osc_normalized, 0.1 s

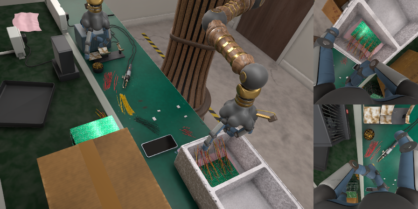R 555 -477 232, 0 0 -100, 0 100 0, 0, tips 0 24 142, 113 0 178, 0 22 175, -113 0 178. L 915 218 244, 12 10 -99, 76 63 16, 0, tips 0 -34 116, 109 0 180, 0 5 142, -110 0 179. Camera 1501 -29 962, -67 -6 -74, -25 96 14

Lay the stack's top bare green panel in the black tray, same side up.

[0.000, 0.000, 0.000, 0.000, 0.000, 0.000, 1.00, 0.000, 0.015, -0.027, 0.000, 0.000, 0.000, 0.000, -0.025, -0.015, 0.000, 0.000, 0.000, 0.000, 0.000, 0.000, 0.000, 0.000, 0.000, 1.00, 0.000, 0.000, 0.000, 0.000, 0.000, 0.000, 0.000, 0.000, 0.000, 0.000, 0.000, 0.000]
